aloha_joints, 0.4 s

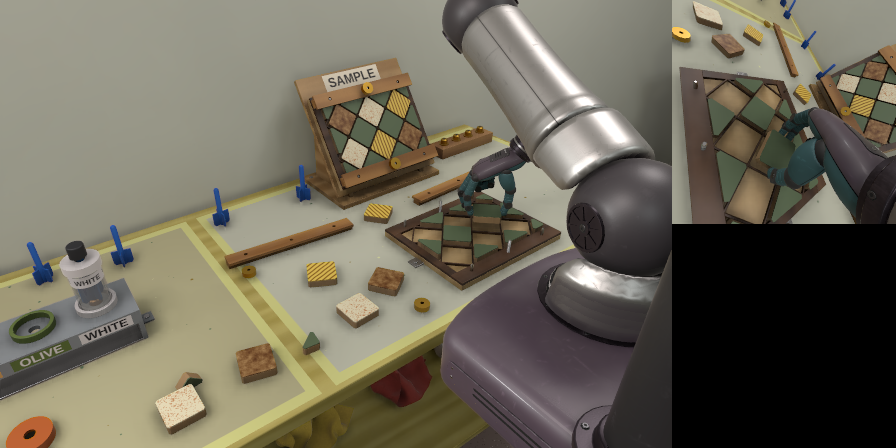R joints 18 68 -47 86 -93 -80 39, 467 -287 56, 0 0 -100, 71 71 0, 51, tips 15 11 124, 24 77 125, 6 77 125, -10 43 56, -22 42 50. Torso joints 725. Base. Camera -134 464 610, 72 -45 -53, -55 -83 -4
[0.310, 1.180, -0.829, 1.507, -1.629, -1.400, 0.675, 0.53, 0.015, 0.011, 0.124, 0.024, 0.077, 0.125, 0.006, 0.077, 0.125, -0.010, 0.043, 0.056, -0.022, 0.042, 0.050, 0.725, 0.000, 0.000, 0.000]

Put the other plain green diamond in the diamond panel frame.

[0.329, 1.211, -0.817, 1.491, -1.615, -1.390, 0.659, 0.38, 0.016, 0.023, 0.123, 0.023, 0.069, 0.124, 0.006, 0.071, 0.124, -0.011, 0.043, 0.056, -0.021, 0.041, 0.051, 0.725, 0.000, 0.000, 0.000]
